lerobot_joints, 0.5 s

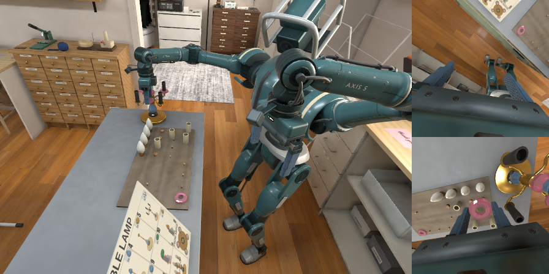R joints 87 54 -76 81 -93 102 51, 520 -347 206, 0 1 -100, -40 -92 -1, 48. L joints -8 129 29 100 131 -97 26, 370 348 400, 0 0 -100, 0 -100 0, 110. Torso joints 443. Base. Camera 688 653 763, -34 -71 -62, -92 40 5
{"right_j1.pos": 87.3, "right_j2.pos": 53.5, "right_j3.pos": -75.7, "right_j4.pos": 81.5, "right_j5.pos": -92.9, "right_j6.pos": 101.6, "right_j7.pos": 51.2, "right_grip.pos": 43, "left_j1.pos": -8.4, "left_j2.pos": 129.1, "left_j3.pos": 28.6, "left_j4.pos": 99.9, "left_j5.pos": 131.4, "left_j6.pos": -97.4, "left_j7.pos": 25.8, "left_grip.pos": 100, "t1.pos": 443.5, "forward.pos": 0.0, "left.pos": 0.0, "turn_left.pos": 0.0}

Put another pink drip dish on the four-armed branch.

{"right_j1.pos": 91.8, "right_j2.pos": 54.7, "right_j3.pos": -75.6, "right_j4.pos": 66.5, "right_j5.pos": -95.4, "right_j6.pos": 104.7, "right_j7.pos": 19.2, "right_grip.pos": 34, "left_j1.pos": -8.3, "left_j2.pos": 129.1, "left_j3.pos": 28.6, "left_j4.pos": 99.8, "left_j5.pos": 131.5, "left_j6.pos": -97.4, "left_j7.pos": 25.8, "left_grip.pos": 100, "t1.pos": 443.9, "forward.pos": 0.1, "left.pos": 0.1, "turn_left.pos": 0.0}
